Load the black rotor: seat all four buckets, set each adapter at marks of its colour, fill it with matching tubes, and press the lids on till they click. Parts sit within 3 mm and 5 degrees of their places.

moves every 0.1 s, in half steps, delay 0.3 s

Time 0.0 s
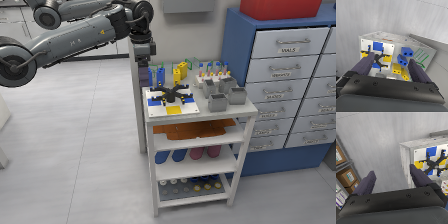C536 R478594430500600500486500599094e409551372 L461595523500600500486500599094e381554494

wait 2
Re507498496
hold
Re512496495
hold
Re516496497
Re520494499
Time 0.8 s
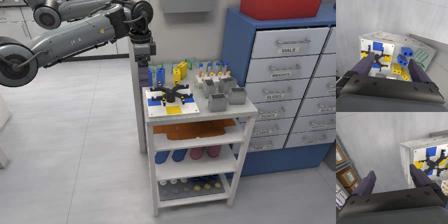C536 R478594430500600500486500599094e410551372 L461595523500600500486500599094e381554494

hold
hold
hold
B500501498
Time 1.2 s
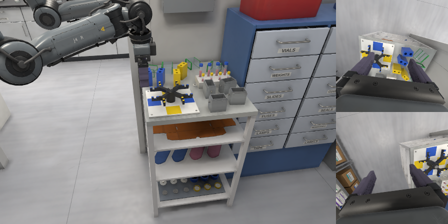C536 R478594430500600500486500599094e413550371 L461595523500600500486500599094e381554494

B500504490
B501509480
B501514469
B501518460
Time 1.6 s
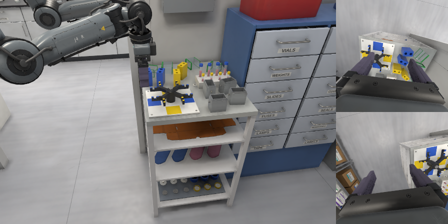C536 R478594430500600500487500599094e414550371 L462595523500600500487500599094e381554495

B502522451
B503525443
B503528436
B503531431
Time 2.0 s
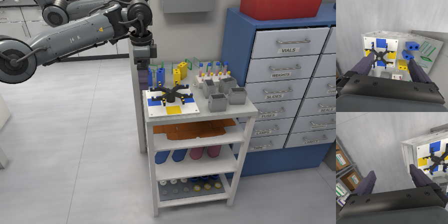C536 R479594424500600500497500600094e409550373 L473595519500600500497500600094e388554498

B504533427
B504534425
B504534423
B504534423
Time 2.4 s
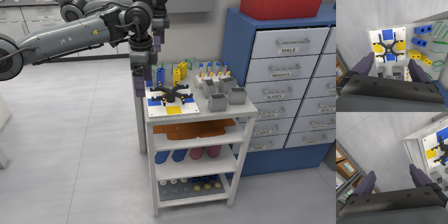C536 R479594414500600500518500598094e401550377 L493595507500600500518500598094e405554504

B504533424
B504532428
B504530432
B503528438
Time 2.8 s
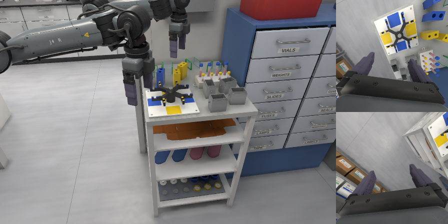C536 R477594401500600500541499591094e393550384 L512595489500600500541500591094e426554507

B502525445
B502521453
B502517461
B501512471
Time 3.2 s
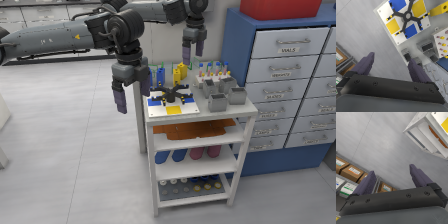C536 R473594392500600500559499581094e387550392 L526595470500600500558500581094e446554505

B500508481
B499503492
hold
hold
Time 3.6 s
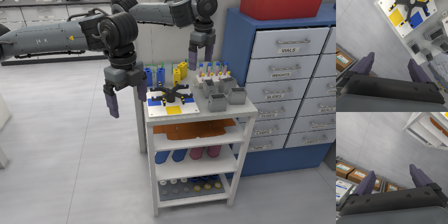C536 R470594387500600500567500574094e384550398 L531595459500600500567500574094e457554502

hold
hold
hold
hold
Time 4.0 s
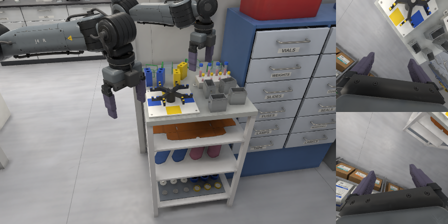C536 R470594386500600500568500574094e383550398 L531595458500600500568500574094e458554502

L510500499505506496500
L530498498509516489500
L553496497514528480500
L574492495522540471500
L593486489528552465500
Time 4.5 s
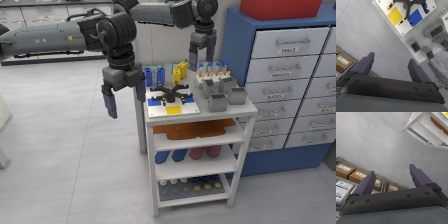C536 R470594386500600500568500574094e383550398 L533595458502600502570497571094e458554502

L611482479534562460500
L619480470537574458500
L621480463540582458500e563462528
L614486461544588462500e567452535
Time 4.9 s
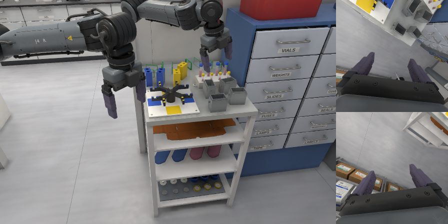C536 R470594386500600500568500574094e383550398 L551593456528595516586468541094e467551504

L603500467547592468500e567446535
L587518481547592478500e561442538
L567536508548588491500e556438541
L552550542547580502500e550436544
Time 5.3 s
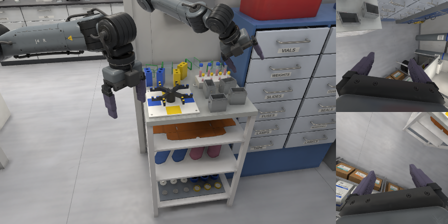C536 R470594386500600500568500574094e383550398 L577589448565575514575441470094e481542509

L536558580544570512500e545436546
L521560611541560520500e536436545
L509552634538548526500e529438543
L500540645532534528500e524444537
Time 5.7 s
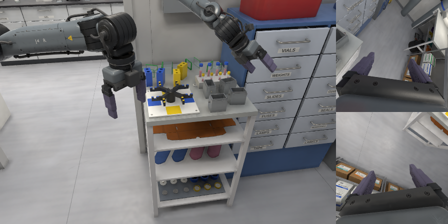C536 R470594386500600500568500574094e383550398 L591598453571570496534460415094e494528517

L491526641525522529500e517452533
L487514624519514526500e512462527
L486506598515510521500e506474519
L487502569510506515500e505482512
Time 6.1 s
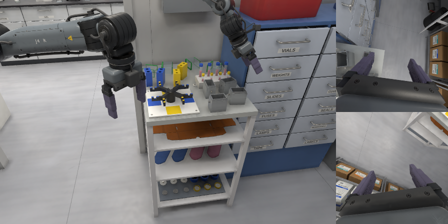C536 R470594386500600500568500574094e383550398 L592609483555584496508489401094e501515526

L493500532e505486506
L498500510e504496502
Le502502499
hold
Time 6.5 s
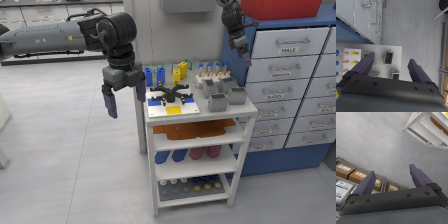C536 R470594386500600500568500574094e383550398 L590610502543590501502500400094e502508531

hold
R500502500 L500502500
R500510500e500510500 L500510500e500512497
R500524500e500526500 L500524500e500526497
R498538501e500538500 L499538498e500538497
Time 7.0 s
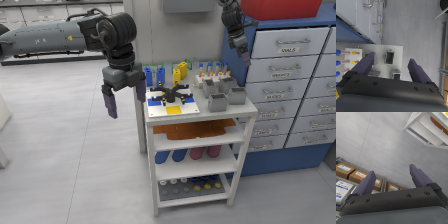C536 R470594386500600500568500574094e383550398 L589610503543590501502500400094e503508531

R500546500e500542503 L500546500e500544494
R500548500e500542503 L500548500e499546493
R500542500e500540500 L500542500e500542497
R500542500e500540500 L500542500e500542497
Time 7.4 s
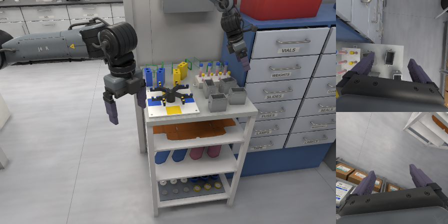C536 R470601386500600500568500574094e383555398 L589617502543590501502500400094e503513531

R500540500e500540500 L501540502e500542497
R500536500e500540500 L500536500e500538500
R500538500e500540500 L500536500e502538499
R500538500e500540500 L500538500e502538499
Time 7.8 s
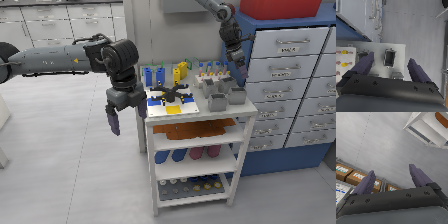C536 R470611386500600500568500574094e383564399 L589627502543590501503500400094e502523530

R500538500e500540500 L498538501e500540500
R502538499e502538499 L500538500e500540500
R500538500e502538499 L500538500e502538499
R500532500e500538497 L500532500e501534502
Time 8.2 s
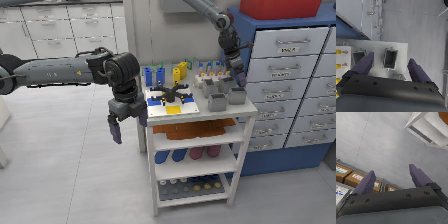C536 R470619386500600500568500574094e383573399 L589635502543590501502500400094e503531530

R500520500e500532494 L500520500e501526507
hold
hold
hold
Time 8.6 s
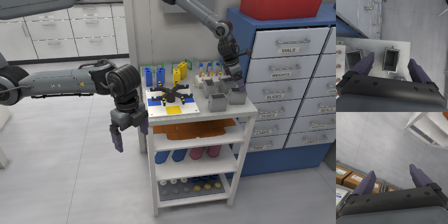C536 R470627386500600500568500574094e383581399 L589643502543590501502500400094e503540531

hold
hold
L500510500501498502468
L501522502
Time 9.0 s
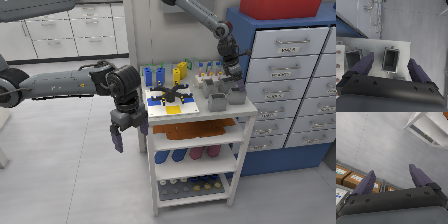C536 R470627386500600500568500574094e384583398 L589643502543590501502500400094e503541531

L500536500
L500544500
L500538500
L500526500500500500460
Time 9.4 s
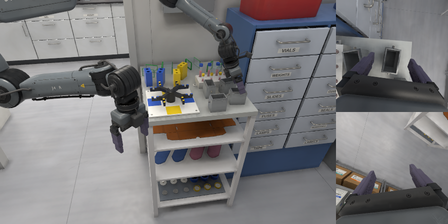C536 R470627386500600500568500574094e384583398 L590647503542591502503500400094e503543529

L498512501500500500460
L500504500500500500460
L500502500500500500490
L500498500500500500490
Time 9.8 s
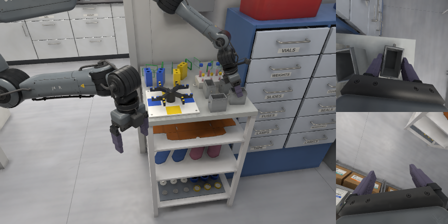C536 R470627386500600500568500574094e384583398 L589654502542591502503500400050e502548523

L500480500500500500490
L500456500
L498426501
L486408499
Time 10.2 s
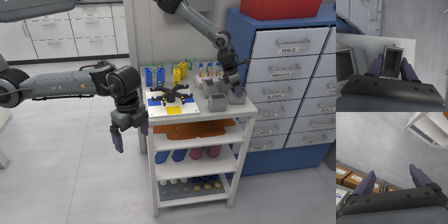C536 R470627386500600500568500574094e384583398 L589654502542591502503500400050e502548523

L454412489500498500500
L421428481500496500500
L396456476498496501500
L383482474498496501500
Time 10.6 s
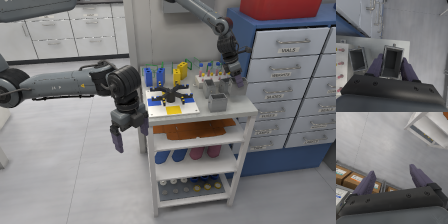C536 R470627386500600500568500574094e384583398 L587637502542591502504500400050e502539534

L378496470500496500500
L375500470501496502500
L375500470500496503500
L376500472498496501500
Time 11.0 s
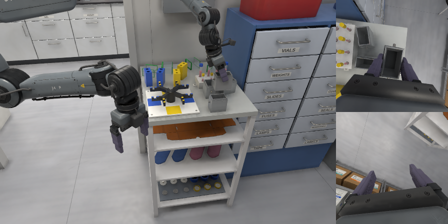C536 R470627386500600500568500574094e384583398 L563629496542591503507500400050e498528548

L376500472500496500500
L378500470500494500500
L380500471
L389502474501496502500
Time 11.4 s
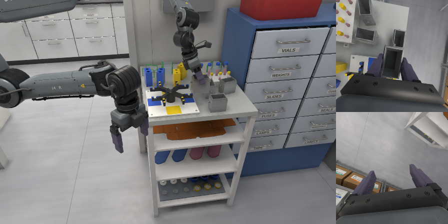C536 R470627386500600500568500574094e384583398 L535629490542591504510500401050e496525552

L419514482
L456524488
L482518497
hold
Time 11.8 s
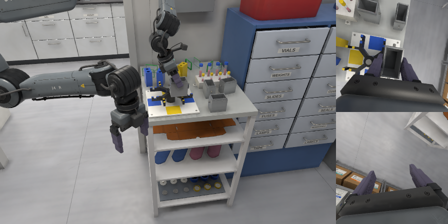C536 R470627386500600500568500574094e384583398 L510629484541591506513500401050e496532549

hold
hold
L502504499500498500500
L504510499
L503520500
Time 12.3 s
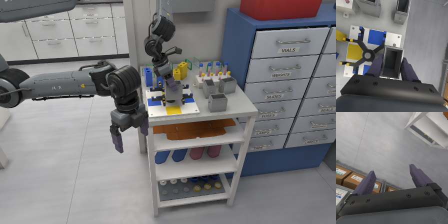C536 R470627386500600500568500574094e384583398 L507633483541591506514501401050e496537547

L500528500
L500524500
L502518499
L500524500
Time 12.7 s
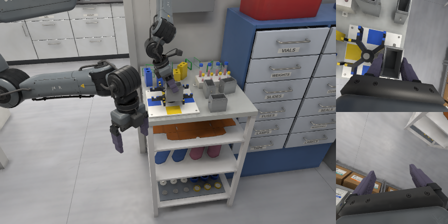C536 R470627386500600500568500574094e384583398 L507635483541591507514501401050e495538547

L498536501
L498542501
L500540500
L500528500
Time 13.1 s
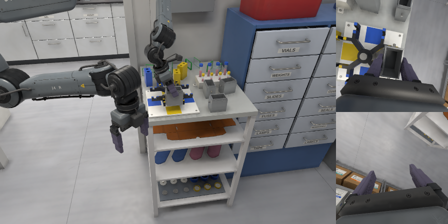C536 R470627386500600500568500574094e384583398 L507641483541591507514501401050e494540546

L500516500
hold
L500500500
hold
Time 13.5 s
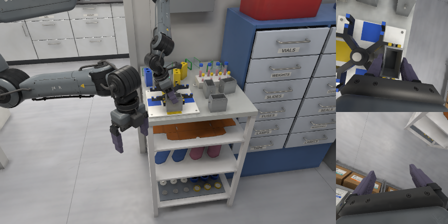C536 R470627386500600500568500574094e384583398 L507650483541591507514501401050e493543545

hold
L500500500500500500512
hold
hold
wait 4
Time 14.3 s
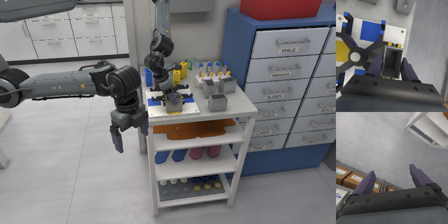C536 R470627386500600500568500574094e384583398 L507651483541591506514500401050e493544545

hold
L500490500
L500472500
L501460502
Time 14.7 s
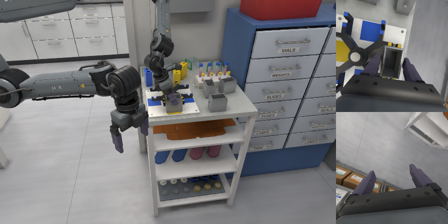C536 R470627386500600500568500574094e384583398 L507651483541591506514501401062e493544545

L503454500
L510464499500500503503
L523484502500500506500
L549498505499500511500
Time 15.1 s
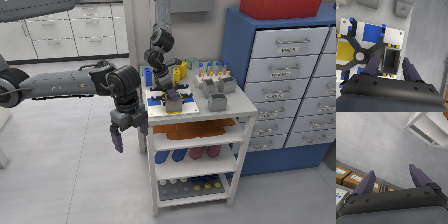C536 R470627386500600500568500574094e384583398 L507644483541591506514500401062e494542546

L579504506497500518500
L602502505495500522500
L610502509495500525500e519488479
L608502510496500527500
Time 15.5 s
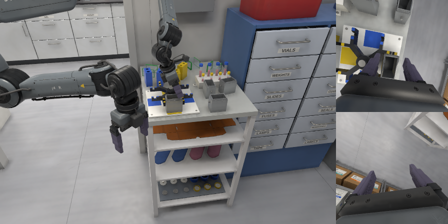C536 R470627386500600500568500574094e384583398 L515641484535594506514501401065e495538547

L610500509498500525500
L603502507497500524500
L595502506497500521500
L576508506499500517500
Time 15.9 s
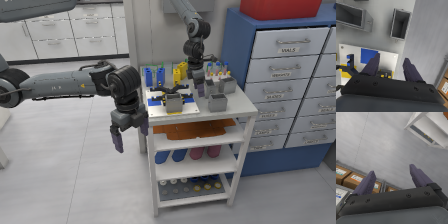C536 R470627386500600500568500574094e383583398 L540642486516599503514500401065e499535543

L548518504499498511500
L524522503
L510514505500500500500
hold
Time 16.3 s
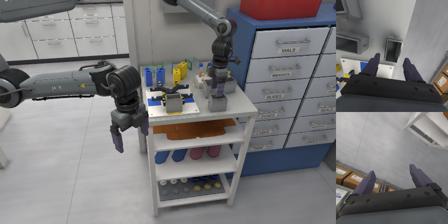C536 R470627386500600500568500574094e384583398 L559643487501600500514500401065e504541527

hold
hold
L500510500
L500522500
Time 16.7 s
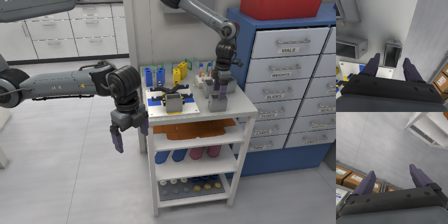C536 R470627386500600500568500574094e384583398 L560645487499600500514500401065e505542522

L499536498
L499544498
L499538498
L500524500500500500460
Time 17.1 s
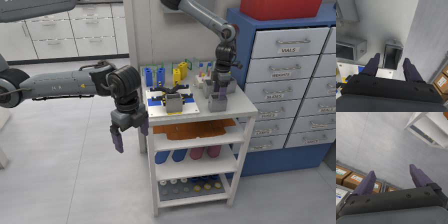C536 R470627386500600500568500574094e384583398 L561649487500600500514500401065e505543520

L501512502500500500460
L500504500500500500460
L500500500500500500460
L500500500500500500490
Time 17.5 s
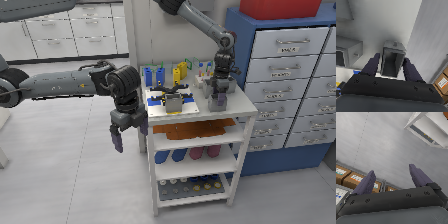C536 R470627386500600500568500574094e384583398 L560656487499600500514500401065e504547515

L500500500500500500490
L500496500500500500490
L498482501
L495460504
L482436516
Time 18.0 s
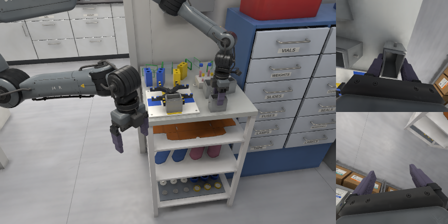C536 R470627386500600500568500574094e384583398 L560656487499600500514500401050e504548514

L460418527e495444599
L437414543
L419416553
L407434558
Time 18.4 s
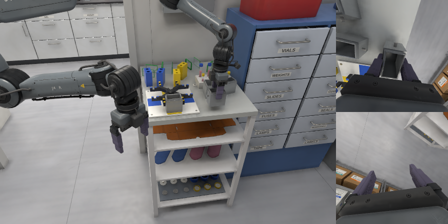C536 R470627386500600500568500574094e384583398 L557646489500600500514500401050e504543524

L404456560
L402476560
L400490561
L400498561
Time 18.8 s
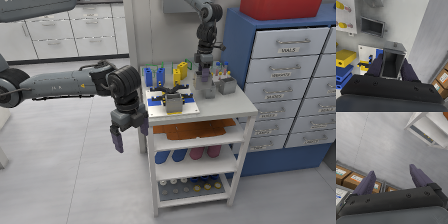C536 R470627386500600500568500574094e384583398 L539630501500600500514500401050e499526548

L403498562
L409506559
L416516553
L437528538
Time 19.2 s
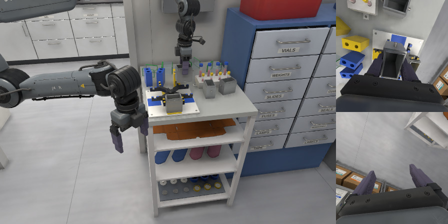C536 R470627386500600500568500574094e384583398 L517628514500600500514500401050e492508560

L467534520
L489524509
L497508503
hold
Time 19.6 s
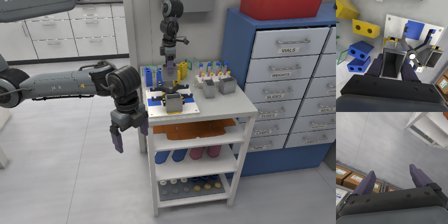C536 R470627386500600500568500574094e384583398 L500633524500600500514500401050e489499563

hold
L503502500
L503510500500500503500
L501518502
L500524500
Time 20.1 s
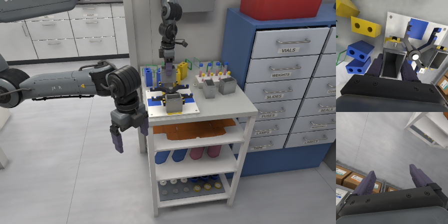C536 R470627386500600500568500574094e384583398 L500635525499600500514500401050e489501562

L500522500
L500518500
L500526500
L498536501
